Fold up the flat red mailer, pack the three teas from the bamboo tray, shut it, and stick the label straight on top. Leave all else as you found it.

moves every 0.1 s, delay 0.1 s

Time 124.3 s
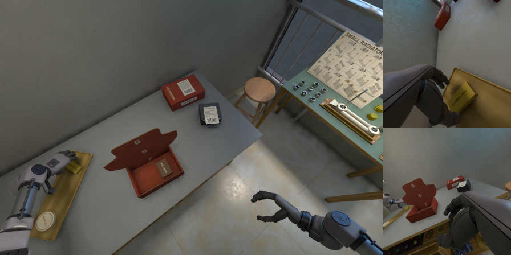C563 R563679256415550485483500599045t515517624i523577625m505576625r487577621l465578610e633601186 L342714308468593519450500413066t515494624i524412625m505412626r486413621l463413610e385631221 E500563

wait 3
L499500500
hold
L499500500
hold
hold
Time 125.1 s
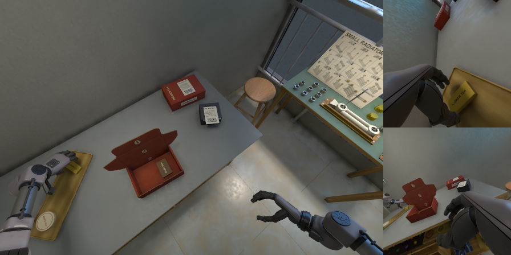C563 R563679256415550485483500599045t515517624i523577625m505576625r487577621l465578610e633601186 L342714308468593519450500413066t515494624i524412625m505412626r486413621l463413610e385631221 E500563

L498509499t500498500i500502500m500502500r500502500l500501500
L497518498t500495500i500505500m500505500r500505500l501504500
L499520499
L499516499t500495500i500505500m500505500r500505500l501503500
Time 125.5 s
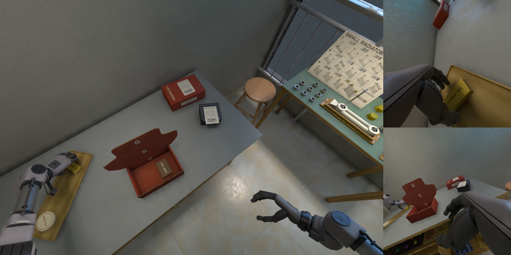C563 R563679256415550485483500599045t515517624i523577625m505576625r487577621l465578610e633601186 L341719308468593519450500413059t515490624i524416625m505416626r486416621l464416610e388632226 E500563

L500510500t500496500i500505500m500505500r500505500l501503500
L500504500t500496500i500505500m500505500r500505500l501503500
Lt500496500i500505500m500505500r500505500l501503500
Lt500496500i500505500m500506500r500505500l501503500
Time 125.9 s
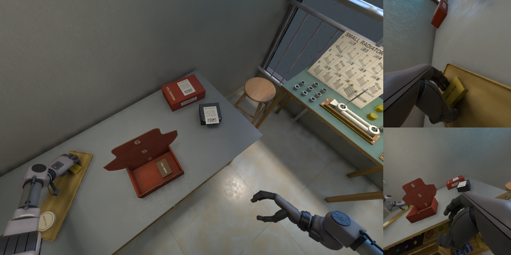C563 R563679256415550485483500599045t515517624i523577625m505576625r487577621l465578610e633601186 L341722308468593519450500413047t515485624i523422625m505423626r487423621l465420610e389631230 E500563

Lt500496500i500505500m500506500r500505500l501503500
Lt500496500i500505500m500506500r500505500
Lt500496500i500505500m500506500r500505500l501503500
Lt500496500i500505500m500506500r500505500
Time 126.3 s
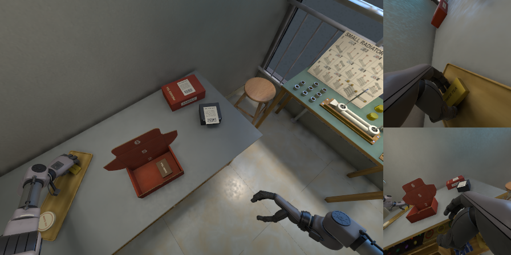C563 R563679256415550485483500599045t515517624i523577625m505576625r487577621l465578610e633601186 L341722308468593519450500413039t515482625i523427625m505428626r487428621l466423610e389631230 E500563

Lt500501500i499505500m500501499r500505500l501503500
Lt500499500i500501500m500502499r500505500l501503500
Lt501492499i500503499m500503499r500504500l501506500
Lt501486498i500505499m500504499l502508500
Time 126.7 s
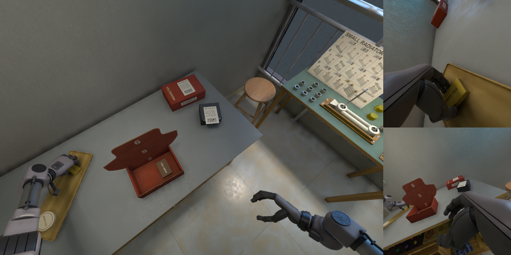C563 R563679256415550485483500599045t515517624i523577625m505576625r487577621l465578610e633601186 L341722308468593519450500413038t515482625i523429626m505430626r488434621l467428610e389631230 E500563

L500499500t501483497i499507499m500505499
L500494500i499507498m500506498
L499486500i499509498m500507498r500501500l501503499
L499475500
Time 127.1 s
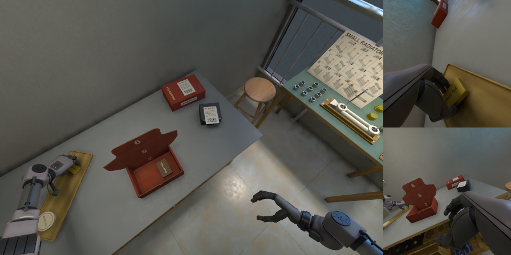C563 R563679256415550485483500599045t515517624i523577625m505576625r487577621l465578610e633601186 L341719307468593519450500413036t515480624i523429625m505429626r488435621l468434610e388631226 E500563

L499466500
L500459500
L500458500
L501467500
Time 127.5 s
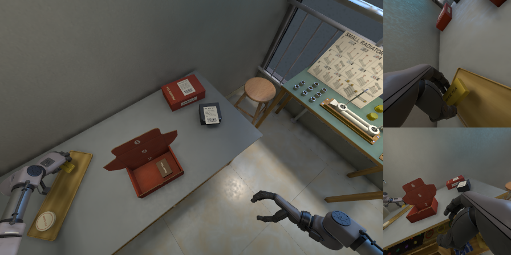C563 R563679256415550485483500599045t515517624i523577625m505576625r487577621l465578610e633601186 L341703307467593519450500413036t515480625i523429625m505429626r488436621l468436609e380626214 E500563

L501479500
L501490500
hold
hold
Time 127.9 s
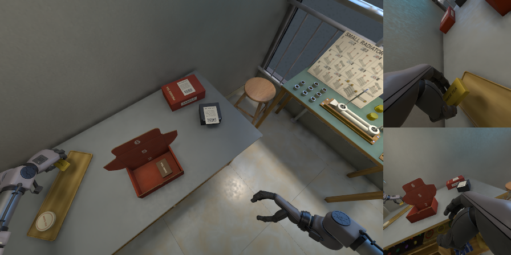C563 R563679256415550485483500599045t515517624i523577625m505576625r487577621l465578610e633601186 L341697307468593519450500413036t515480625i523429625m505429626r488436621l468436609e377623211 E500563

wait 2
B501499501
B503492509
L500500501 B509480522
B515466537
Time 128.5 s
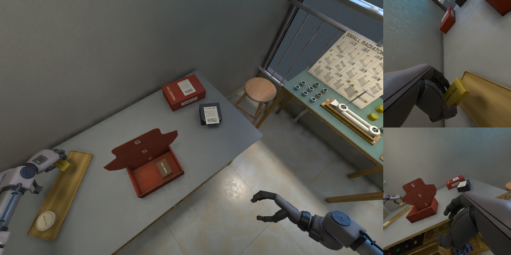C563 R564679257415550484482500598045t515517624i523577625m505576625r487577621l465578610e636601190 L341697306467593518451500413036t515480624i523429625m505429626r488436621l468436609e380623209 E500563

B521455548
B524449554
B524448556
B521453551
